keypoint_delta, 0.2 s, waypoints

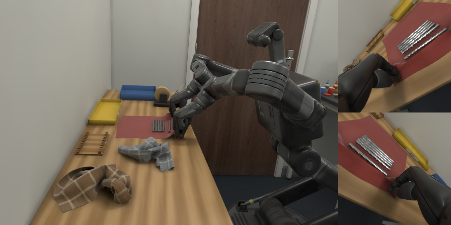R 58 416 1193, -6 99 8, -100 -6 -6, 0, tips 15 48 124, 24 47 125, 6 49 126, -10 43 56, -22 42 51. L 71 415 983, -4 100 -9, 100 5 5, 0, tips 15 -44 125, 24 -47 125, 6 -48 126, -10 -43 56, -22 -41 51. Base. Camera 1231, 2 32 95, 100 -6 0

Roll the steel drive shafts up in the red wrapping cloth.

R503500501518501500482499498t500477500i500522501m500517500r500498509l501498508 L503502500517501500484499498t501516500i501481502m501481500r500502506l500502505 B500500500
